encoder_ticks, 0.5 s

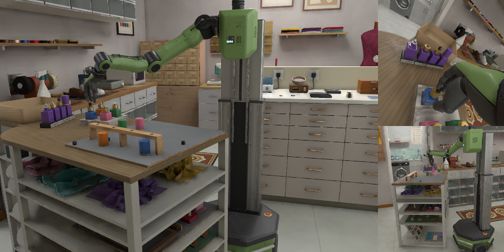R joints 32 48 58 -98 84, 427 -662 1018, -4 -3 -100, -42 -91 5, 28, tips 15 25 125, 24 68 125, 6 68 125, -10 40 67. Torso joints 825. Base. Camera 1783 331 1260, -92 -32 -24, -33 94 -2
2407,2599,2706,931,3009,28,15,25,125,24,68,125,6,68,125,-10,40,67,825,0,0,2048

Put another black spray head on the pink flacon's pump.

2380,2557,2832,886,2826,27,15,25,125,24,68,125,6,68,126,-10,39,67,825,0,0,2048
